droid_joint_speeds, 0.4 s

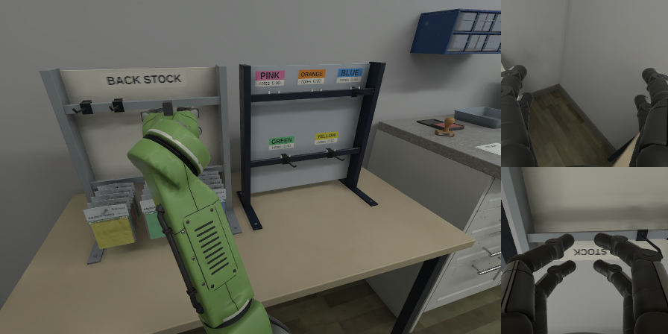R joints -40 28 70 55 -6 -84 -52, 643 118 359, 98 20 -9, -20 98 0, 22, tips 18 -19 147, 18 19 147, -18 19 147, -18 -19 147. L joints 58 24 73 94 121 146 -136, 325 587 371, 52 83 -20, 85 -48 21, 126, tips 18 74 147, 18 -74 147, -18 -74 147, -18 74 147. Torso joints 369. Base. Head -5 27. Camera 124 -6 506, 89 -8 -46, -9 -100 0

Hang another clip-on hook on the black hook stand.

[-0.41, 0.48, -0.46, -0.29, -0.52, 0.11, 0.31, 0.83, 0.000, 0.000, 0.000, 0.000, 0.000, 0.000, 0.000, 0.000, 0.000, 0.000, 0.000, 0.000, 0.00, -0.02, 0.03, -0.02, 0.01, -0.02, 0.01, 0.00, 0.000, 0.000, 0.000, 0.000, 0.000, 0.000, 0.000, 0.000, 0.000, 0.000, 0.000, 0.000, 0.000, 0.000, 0.000, 0.000, 0.00, 0.00]
